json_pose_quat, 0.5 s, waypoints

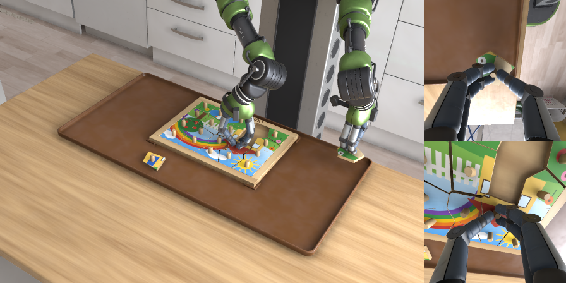R 345 43 39, -2 4 -100, -38 92 4, 1, tips 0 -10 145, 12 8 147, -12 7 146. L 227 327 75, 0 0 -100, -99 16 0, 1, tips 0 10 145, 12 -10 146, -12 -7 146. Base. Camera 1420 594 963, -68 -40 -61, -53 85 4
{"right": {"position": [0.345, 0.043, 0.039], "rotation": [0.008, 0.196, -0.980, -0.020], "gripper": 0.001, "thumb": [0.000, -0.010, 0.145], "index": [0.012, 0.008, 0.147], "middle": [-0.012, 0.007, 0.146]}, "left": {"position": [0.227, 0.327, 0.075], "rotation": [0.000, -0.649, 0.761, -0.001], "gripper": 0.001, "thumb": [0.000, 0.010, 0.145], "index": [0.012, -0.010, 0.146], "middle": [-0.012, -0.007, 0.146]}, "base": [0.000, 0.000, 0.000]}

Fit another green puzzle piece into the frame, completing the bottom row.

{"right": {"position": [0.345, 0.042, 0.039], "gripper": 0.008, "thumb": [0.000, -0.015, 0.145], "index": [0.012, 0.014, 0.146], "middle": [-0.012, 0.014, 0.146]}, "left": {"position": [0.258, 0.321, 0.079], "rotation": [0.041, -0.701, 0.712, -0.014], "gripper": 0.000, "thumb": [0.000, 0.007, 0.144], "index": [0.012, -0.007, 0.145], "middle": [-0.012, -0.006, 0.146]}}
